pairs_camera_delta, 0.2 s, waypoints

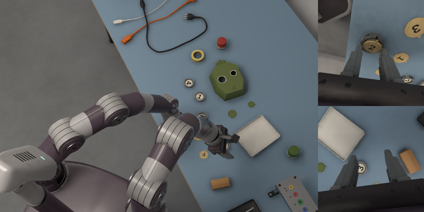R 264 159 1637, 56 40 72, -14 91 -40, 52. L 83 134 1769, 23 63 74, 84 -52 18, 35. Camera 1692, -8 -42 -90

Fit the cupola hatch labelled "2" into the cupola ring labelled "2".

R: position x=+0 y=+0 z=+0 | L: position x=+0 y=+2 z=+1 grip=-4
